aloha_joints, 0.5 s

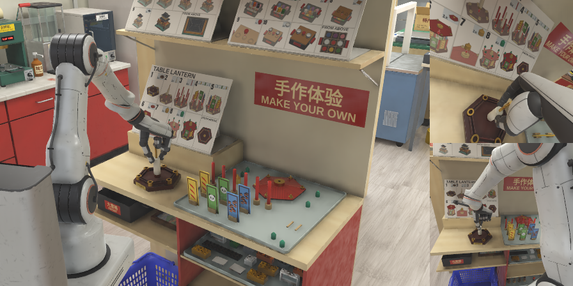R joints -8 17 112 -62 43 84, 660 -5 105, 5 4 -100, 68 -74 0, 9, tips 14 44 176, 23 86 178, 10 64 89, -15 61 80, -31 60 72. Torso joints 536. Base. Camera -814 -572 831, 90 21 -39, 22 -97 0
[-0.140, 0.302, 1.950, -1.087, 0.751, 1.462, 0.07, 0.014, 0.044, 0.176, 0.023, 0.086, 0.178, 0.010, 0.064, 0.089, -0.015, 0.061, 0.080, -0.031, 0.060, 0.072, 0.536, 0.000, 0.000, 0.000]

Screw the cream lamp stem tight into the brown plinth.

[-0.142, 0.303, 1.949, -1.092, 0.759, 1.468, 0.19, 0.019, 0.034, 0.177, 0.021, 0.099, 0.178, 0.009, 0.063, 0.096, -0.014, 0.058, 0.086, -0.031, 0.057, 0.079, 0.536, 0.000, 0.000, 0.000]
